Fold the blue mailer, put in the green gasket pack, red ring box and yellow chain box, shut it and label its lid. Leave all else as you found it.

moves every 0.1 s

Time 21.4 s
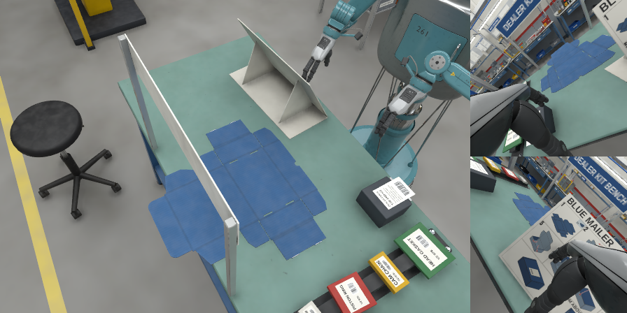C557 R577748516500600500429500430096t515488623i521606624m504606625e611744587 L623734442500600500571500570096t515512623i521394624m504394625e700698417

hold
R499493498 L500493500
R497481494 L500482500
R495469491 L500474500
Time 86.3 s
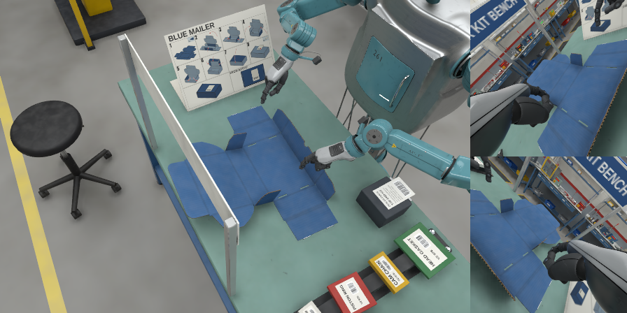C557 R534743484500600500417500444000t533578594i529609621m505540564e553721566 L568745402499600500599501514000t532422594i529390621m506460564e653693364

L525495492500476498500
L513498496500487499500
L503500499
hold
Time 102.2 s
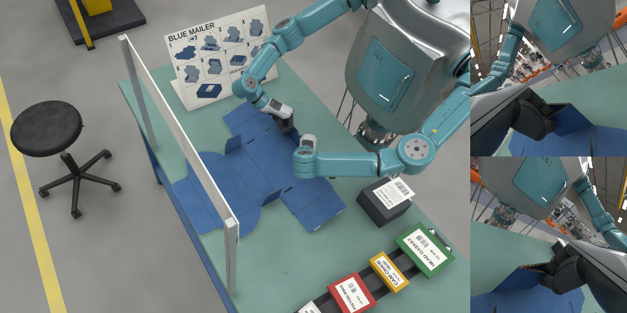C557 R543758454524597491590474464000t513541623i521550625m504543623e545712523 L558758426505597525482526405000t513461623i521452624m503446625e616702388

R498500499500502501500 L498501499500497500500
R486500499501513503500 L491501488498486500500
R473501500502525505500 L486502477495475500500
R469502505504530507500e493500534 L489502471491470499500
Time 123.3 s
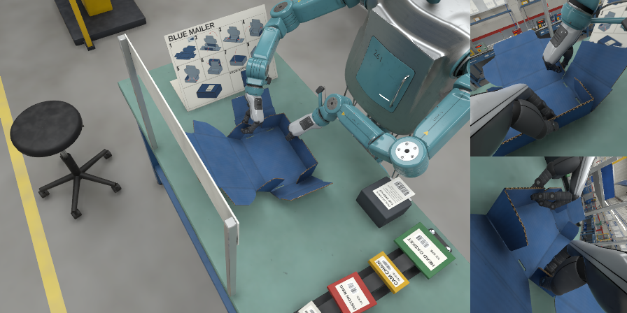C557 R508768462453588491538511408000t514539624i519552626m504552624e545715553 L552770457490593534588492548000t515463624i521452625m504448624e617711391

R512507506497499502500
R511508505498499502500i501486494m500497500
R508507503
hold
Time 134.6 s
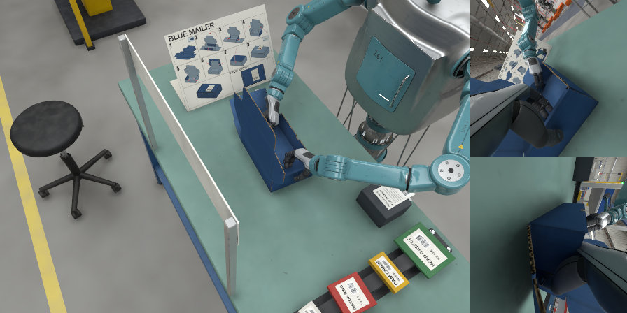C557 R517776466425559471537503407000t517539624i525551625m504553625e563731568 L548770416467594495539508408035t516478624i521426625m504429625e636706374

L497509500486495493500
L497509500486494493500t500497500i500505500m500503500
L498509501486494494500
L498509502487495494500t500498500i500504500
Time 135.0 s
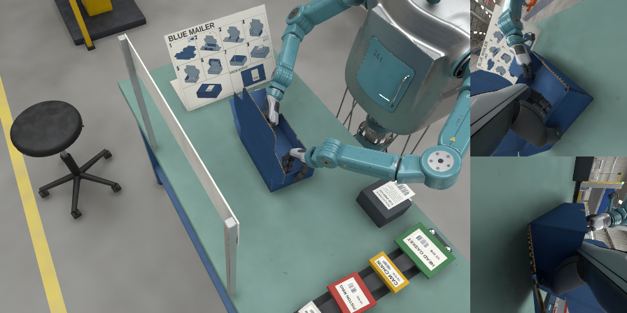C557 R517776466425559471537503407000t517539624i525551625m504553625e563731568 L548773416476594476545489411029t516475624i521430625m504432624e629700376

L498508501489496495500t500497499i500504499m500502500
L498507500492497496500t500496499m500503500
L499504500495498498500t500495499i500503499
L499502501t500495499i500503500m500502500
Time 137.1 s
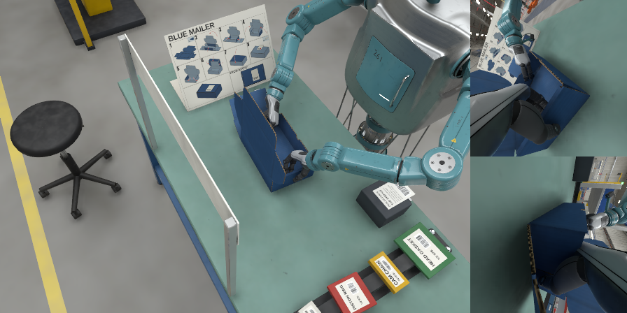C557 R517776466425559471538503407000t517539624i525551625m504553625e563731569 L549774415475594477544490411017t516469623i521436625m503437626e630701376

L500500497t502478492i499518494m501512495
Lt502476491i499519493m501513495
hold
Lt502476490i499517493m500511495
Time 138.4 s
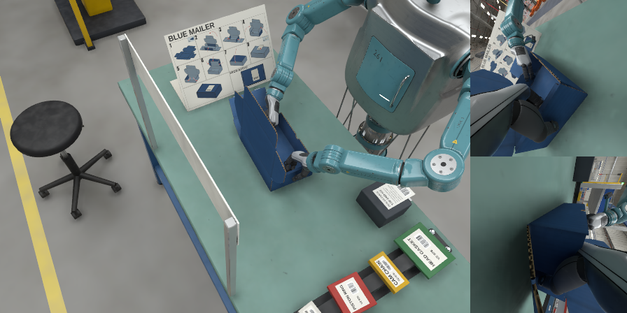C557 R517776466425559471538503407000t517539624i525551625m504552625e563731569 L549774414474595480544493410004t515463623i518444624m503444624e631702375

Rt505519492m500497498 Lt504471486
Lm501513494
hold
Rt503514495i495488495m500498499
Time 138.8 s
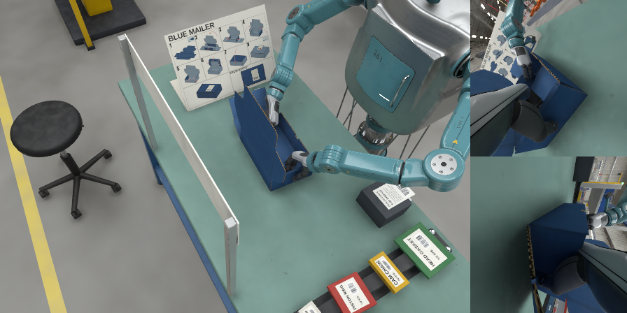C557 R517776466425559471538503407000t517539624i525551625m504552624e563731569 L549774414474595480543493410003t515463623i517445624m504444624e631702375

Rt501505499i498496499m500499500
Rt500499500i501500500m500501500
Rt501499500i501501500m500501500
Rt501499500i501502500m500502500
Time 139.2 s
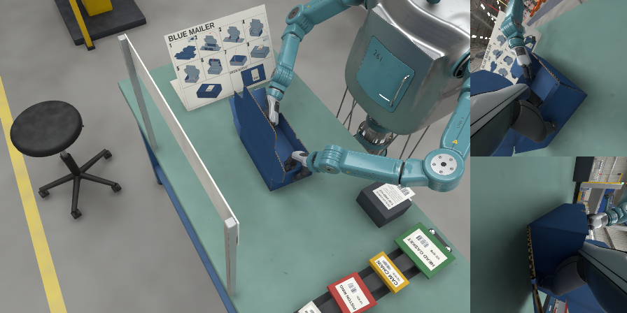C557 R517777466425560471538503407002t517536624i526552626m504553625e563730569 L549774414474595480543493410003t514463623i517445624m503444624e631702375

Rt501499499i501503499m500503500
Rt500495499i501508499m500507500
Rt499488500i500514500m500512501
Rt498490501i498512501m500511501
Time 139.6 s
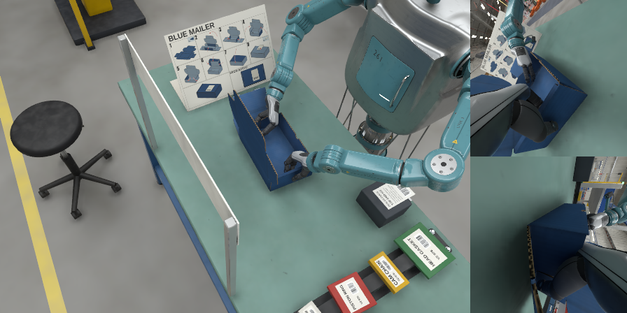C557 R517777466425560472538503407019t516529624i526563625m504563625e563730569 L549774414474595480543493410003t514463623i517445624m503444624e631702375

Rt499495501i496508501
Rt499499500
Ri497501500
hold
hold
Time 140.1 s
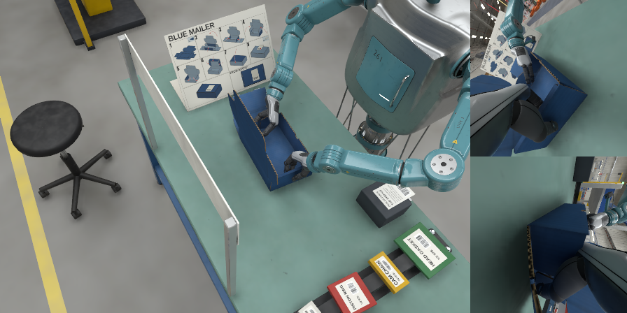C557 R517777466425560472538503407026t515526624i521567626m504567625e563730569 L549774414474595480543493410003t514463623i517445624m503444625e631702375

hold
hold
R499493500501500498500t500495500i500505500m500506500
R498481500504501494500t500490500i500509500m500510500
R498472499505501492500t500491500
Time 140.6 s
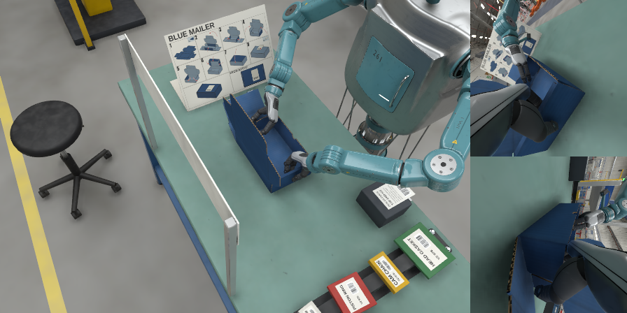C557 R517773467428564474537504407035t515522624i521572626m504572626e560727569 L549774414474595480544493410003t515463623i517444624m503445624e631702375

R499471499505500491500 Lt503471486i503519491m502512493
R500469501505500489500t500498500 Lt501478491i503516494m502510495
R501467503506500486500i500501500 Lt500482493i503513495m501508496
R505465509506499483500 Lt499480492m500509495
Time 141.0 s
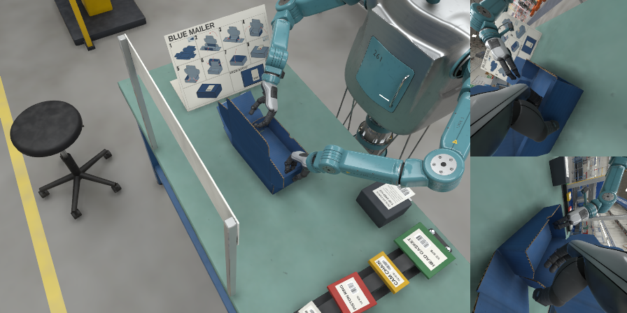C557 R518759468442579481538505408045t515517624i521576626m504577626e551718568 L549774414474595480544493410003t517463623i521444625m504445624e631702375

R508463515506498481500 Lt500476490i500515493m500511494
R509462519505498479500 Lt500473487i499517492m501511493
R509464517505498479500 Lt500471486i498518492m501511493
R506477511503498486500
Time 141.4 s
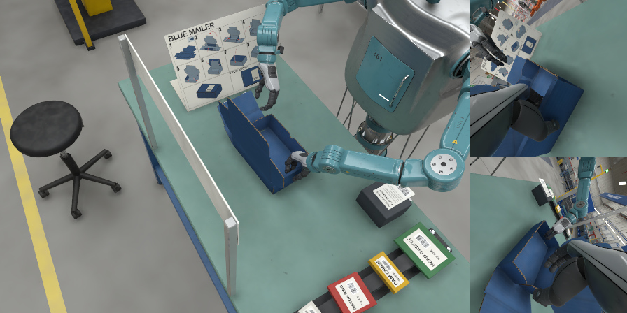C557 R523744475467593485542501409045t515517624i521577626m504577626e546707571 L549774414474595480544493410003t517463623i519444625m505446624e631702375

Li498517492m500512493
Lt499478491i502516493m500510495
R500500499 Lt499482492i503514494m500509495
R497501502t500498500i500503500m500502500 Li501513495
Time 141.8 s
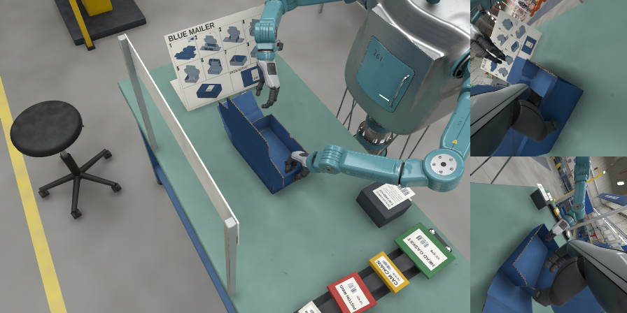C557 R523744475469594485542500409045t515517624i521577626m504577626e545706571 L549774414474595480544493410003t516463623i520444625m505445624e631702375

R482506515496496498500t500492500i500508500m500508500 Lt499479492
R466512529492492496500t500490500i500510500m500509500 Lt499476489i499514493m500510494
R458515537490491495500m500507500 Lt500473487i499517492m500511493
R456516537490491495500t500496500 Lt500471486m500512493
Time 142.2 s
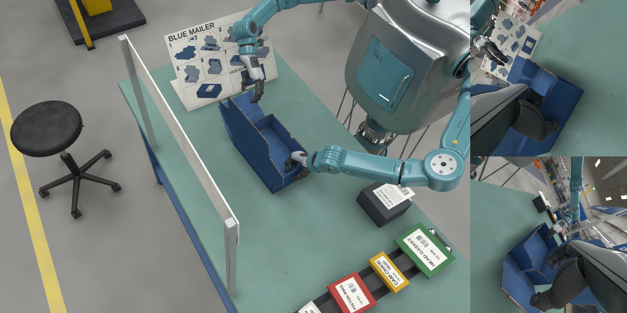C557 R509748487477593472551487415064t515507624i521587626m504586626e548706575 L549774414474595480544493410003t517463623i523444625m504446623e631702375

R456516537490491496500 Lm501511494
R459517536490490497500 Li496515493
R469522533487490501500
R482528528483490505500
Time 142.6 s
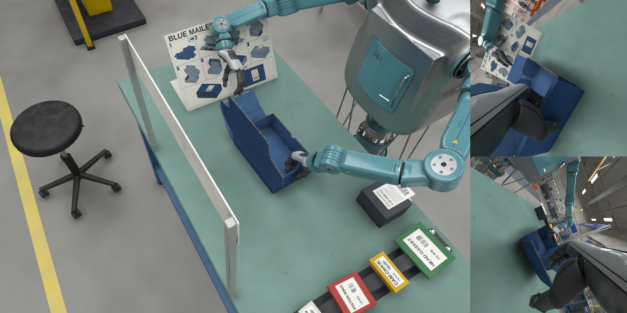C557 R494756501484587453562471427065t515506624i521587626m504586626e547710569 L549774414474595480544493410003t517463623i521444625m505446624e631702375

R498534520481492510500 Lt498474488i499516493
R510537511480494512500 Lt497482492i500512495m499509495
R516528497484495509500
R516516484490495503500 Lt498478490i499513494m500510495
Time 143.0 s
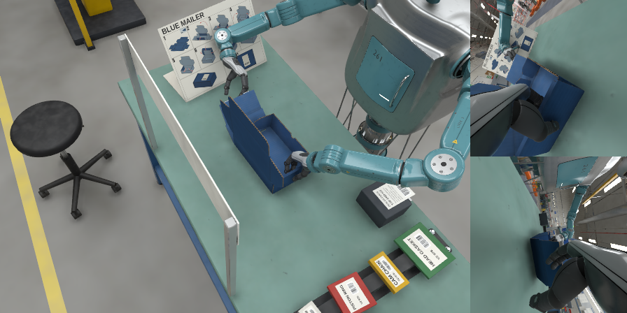C557 R498768503479570432572464441065t515506624i521587626m504586626e551719567 L549774414474595480544493410003t516463623i521444625m503446623e631702375

R513502477494495498500e499504489 Lt498481492i499511495m501507496
R512493476496495495500
R511489476497495494500 Lt498479491i499512495m501508496
R511489475497496494500 Lt498481493
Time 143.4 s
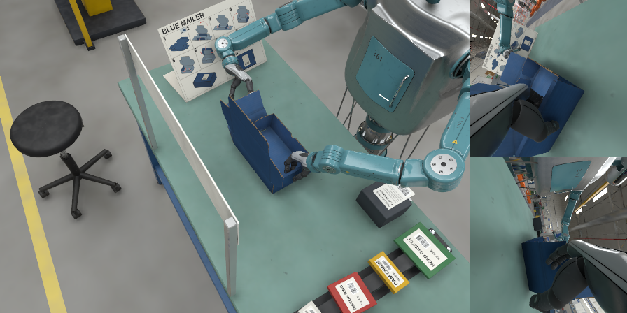C557 R504765492489567426573455449065t515506624i521587626m504586626e551720562 L549774414474595480544493410003t516463623i521444624m503445623e631702375

R511489475497496494500
R512489474497495494500
R512491474497496494500
R512495474498497495500
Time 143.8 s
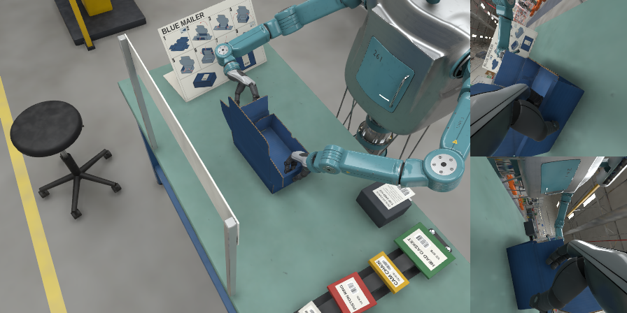C557 R509761481499564423572447455065t515506624i521587626m504586626e550721556 L549774414474595480544493410003t516463623i521444624m504445624e631702375

R512497473500498494500m500501500
R512499473502498493500
R511501474503499492500
R511504476505500490500 Lt498479491
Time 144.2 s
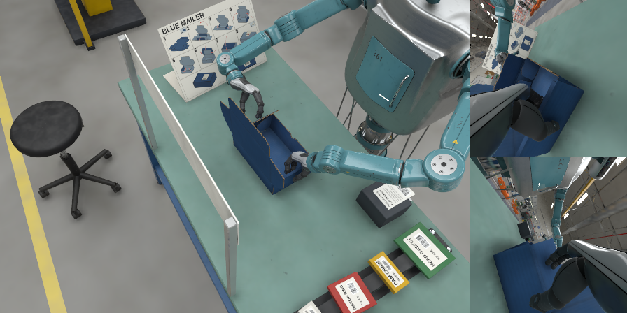C557 R514761471508566425567441455064t515506624i521583626m504587626e550723549 L549774414474594480544493410003t516464623i521444624m504446623e631702375

R512507479507500489500 Lt498475489i499514494m501509496
R511509482508500489500 Lt499472486i499516493m501510495
R506507489505500493500i500504499 Lt499471485i499517492
Li499518492
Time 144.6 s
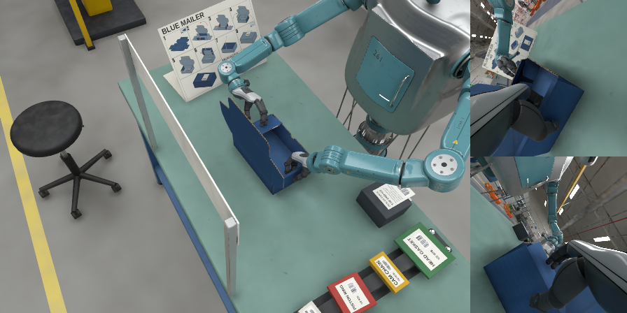C557 R518763465517570430559436450066t515506624i521588625m504587626e549723542 L549774414474594480544493410003t516463623i521444624m503446624e631702375

R500501500501500500500 Lt499471486
R500501500
Ri500499501
R500501499501501501500t500503500i500495501m500497500
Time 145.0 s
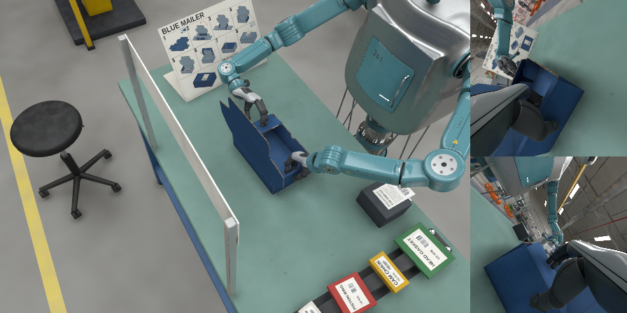C557 R518764465517570431559437450067t515506624i521589625m504587626e549723542 L549774414474594480544493410003t516463623i521444625m503446624e631702375

R501502498505502503500t500509500i500489501m500492500e499499512
R501503497509504506500t500512500i500488500m500488500
R501503497511505507500t500511500i500489500m500489500
R500504498511505508500t500503500i500490500m500494500
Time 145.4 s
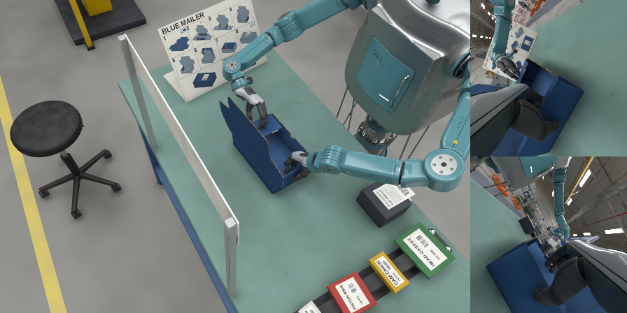C557 R518765464507580440561449439045t515518624i521580626m504575626e549722548 L549774414474594480544494410003t516463623i521444625m503446624e631702375

R500505497512505508500t500498500i500495500m500497500
R499506497513505509500t500498500i500499500
R499506498513505509500t501506499i500497499m500497499
R499507498513505509500m500498499
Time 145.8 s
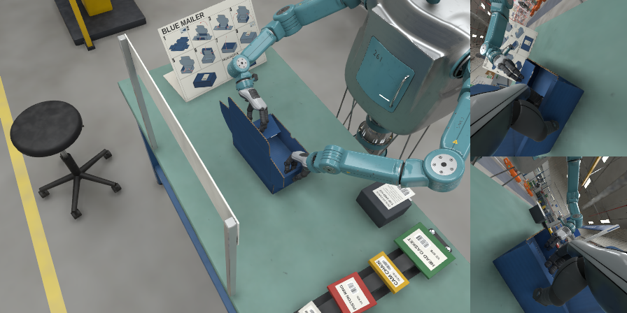C557 R518767463493589456561469427041t515519624i521578625m504573625e548720553 L549774414474594480544494410003t516463623i521444625m503446624e631702375

R499508498513506509500
R499508498512505508500t500502500
R499506500508503505500
Re497495500
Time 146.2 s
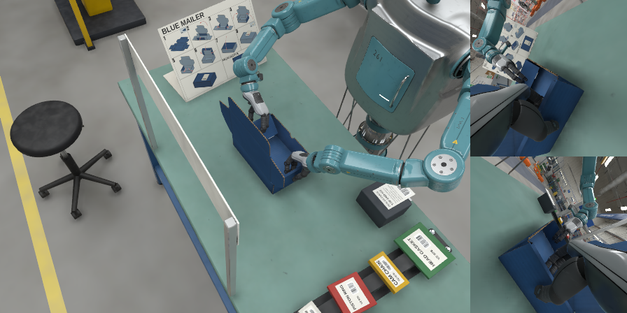C557 R517769463482593469559485420036t516522624i521576625m504572625e547717554 L549774414474595480544494410003t516463623i521444625m503446624e631702375

Rt500503500i500496500m500496500
hold
Rt499497501i500498501m500502501
hold
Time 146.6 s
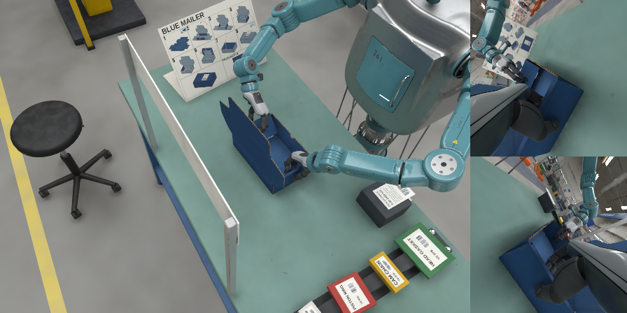C557 R517769463482593469558485420036t515522624i521574625m504572625e546716555 L549774414474594480544494410003t516463623i521444625m503446624e631702375

R499502500501500501500t500504500i500497500m500499500
R499504500506502504500t500507499i500496499m500496499
R499507499511504507500t500508499i500495499
R499508499513505508500m500497500
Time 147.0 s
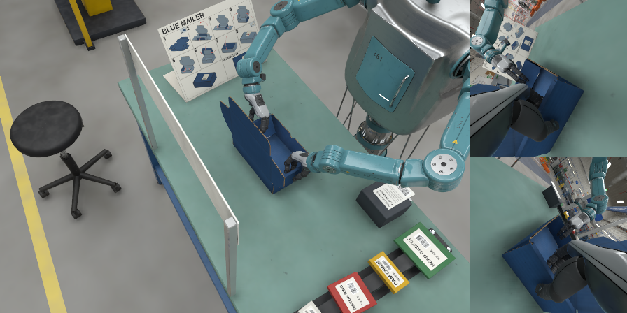C557 R517771463474594480556497417029t515526624i521571625m504569625e545715554 L549774414474594480544494410003t516463623i521444625m503446624e631702375

R499509498513506508500t501504499i500496500m500497500
R500509497512505508500t501505499i500496500m500497500
R500509497511505508500t501506498i500495499m500497499
R500508498510504507500t501507498m500497499
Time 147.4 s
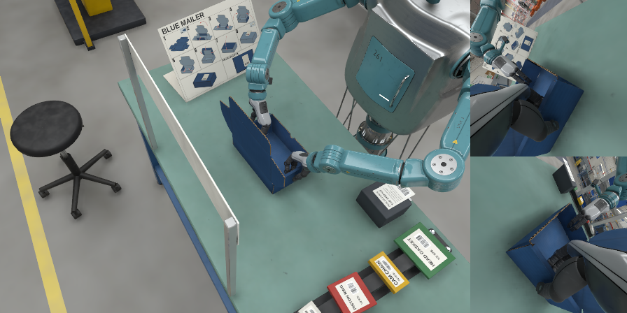C557 R516774463463593498548518414023t515528623i521567624m504566624e543713550 L549774414474594480544493410003t516463623i521444625m503446624e631702375

R500506498508503505500t501508498i500496499m500497499
R500504499505502502500t500506499i500499500m500499500
R501503499t500503500i500501501
Rt500501500i500503501m500501501
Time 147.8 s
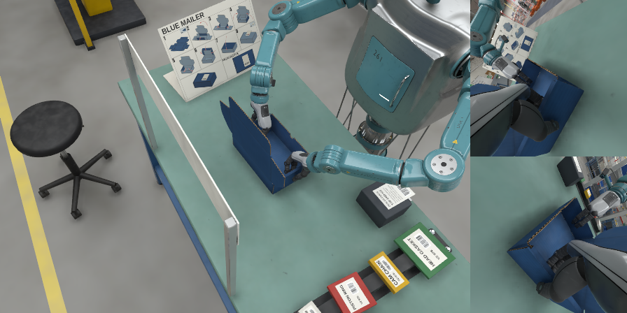C557 R516775463460591505546524414023t515528624i521567625m504565624e543712547 L549774414474594480544493410003t516463623i521444625m503446624e631702375

hold
Rt501503499i501500500
R500501500498499499500t502514496i500492498m500496499
R501500500495498497500t502516496i500491498
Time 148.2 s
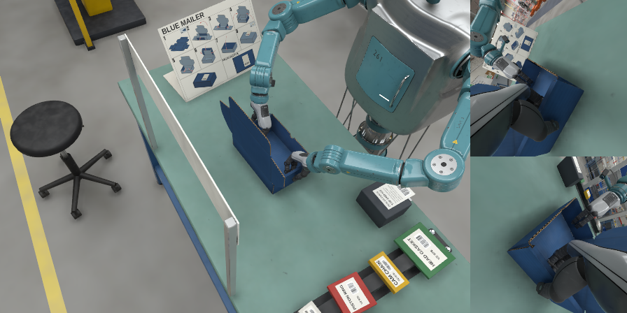C557 R516775463460592503546523414023t515528623i521567625m504566625e543713547 L549774414474595480544494410003t516463623i521444625m503446624e631702375

R501499501494497496500t502517495i499491497m500494498
R500499501494497496500t502517495i500491498m500494498 Lt498472486
R499498502495498496500t502518495i500491498m500494498
R498498502496498497500t502518495i500490498m500494498
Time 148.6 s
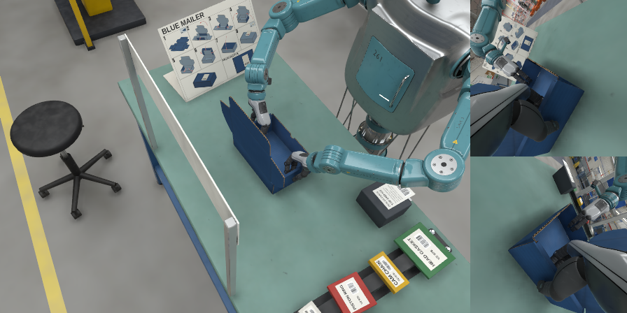C557 R516775464465594494550513415017t516532623i521565625m504564624e544713550 L549774414474595480544493410003t516463623i521444625m503446624e631702375

R498499502497499498500t502519494i499488497m501493498
R499499502498499499500t501519494i499487496m501491498
R499499502499499499500t501520493i499486495m501491497
R499499502m500491496
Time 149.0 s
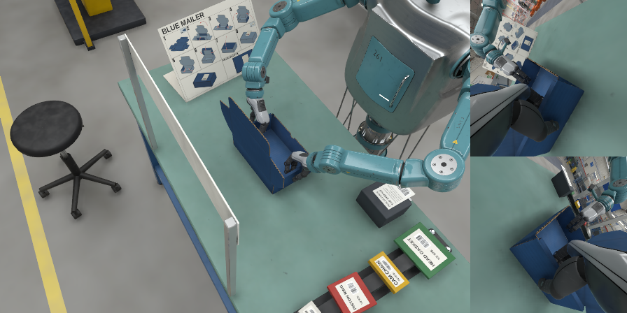C557 R515775465467594491552510415011t516536623i521562624m505561625e544714552 L549774414474594480544493410003t516463623i521444625m503446624e631702375

Rt502520492i500487495m500491496
R500500500t502519492m500493497
Rt502520492i500489497
Rt502521491i499488496m500492497
Rt502523490i499487495m500491496
Rt502524489i499485494m500490496
Rt502520492i500489496m500491497
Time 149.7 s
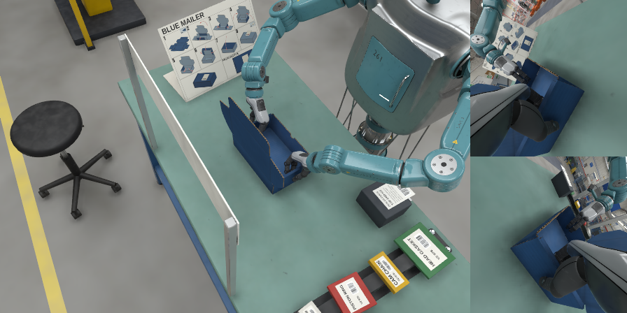C557 R515775465467594491552510415004t516539622i520557623m504558624e544714552 L549774414474594480544493410003t516463623i521444625m503446624e631702375

R501500499498500499500t502521491i500488495
R501500498497499498500t502519493i500490496m501492497
Rt502521491i499490496m501492496
R501499499t502525489i499488495m501491496
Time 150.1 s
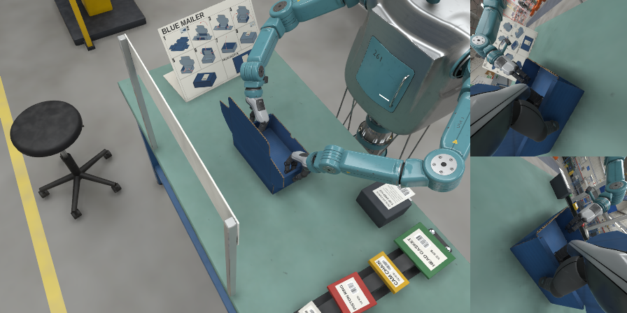C557 R515775465469594488553507415004t516538623i521557623m504557624e544714552 L549774414474594480544493410003t516463623i521444625m503446624e631702375

Rt503528487i499486494m500490495
R500500500t503529486i500484493
Rm501489494
hold
hold
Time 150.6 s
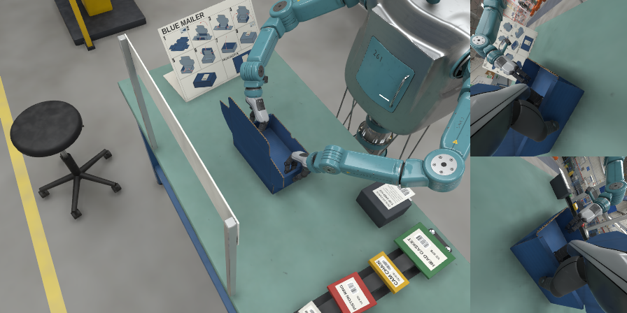C557 R515775465469594488553507415003t516538623i522557624m505557624e544714553 L549774414474595480544493410003t516463623i521444625m503446624e631702375

Rt501515494i498492497m500494497
Rt499500500i499500500m499500500
Rt499499500i500501500m499501500
Rt500499500i501502500m499502500
R500500500t500499500i501502500m499502500
Rt500499500i500503500m500503500
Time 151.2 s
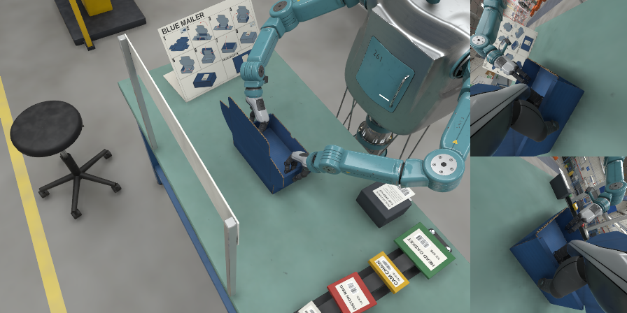C557 R515775465469594488553507415009t516535624i522559624m504559624e544714553 L549774414474595480544494410003t516463623i521444625m503446624e631702375

Rt500493500i500506501m500506501
Rt499492500i499506501m500506501
Ri499504501
Rt499497500m500502500
